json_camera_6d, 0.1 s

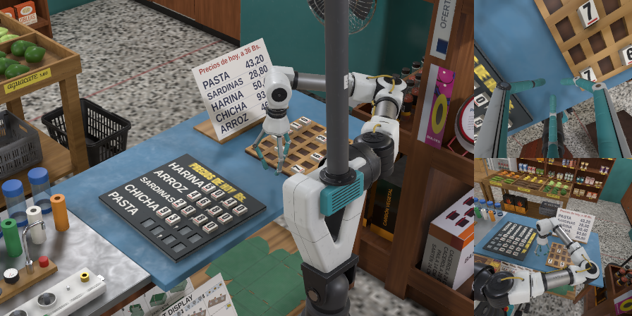R 121 31 2281, -1 82 57, 96 16 -21, 37, tips 0 -25 199, 22 13 199, -22 12 200. Base. Camera 1383, 1 -82 -57
{"arm": {"position": [0.121, 0.031, 2.281], "rotation": [0.262, -0.548, 0.794, 0.965, 0.157, -0.210], "gripper": 0.037, "thumb": [0.000, -0.025, 0.199], "index": [0.022, 0.013, 0.199], "middle": [-0.022, 0.012, 0.200]}, "base": [0.000, 0.000, 0.000]}

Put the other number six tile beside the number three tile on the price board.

{"arm": {"position": [0.193, 0.002, 2.322], "rotation": [0.012, -0.569, 0.822, 1.000, 0.008, -0.010], "gripper": 0.037, "thumb": [0.000, -0.025, 0.199], "index": [0.022, 0.013, 0.200], "middle": [-0.021, 0.012, 0.200]}, "base": [0.000, 0.000, 0.000]}
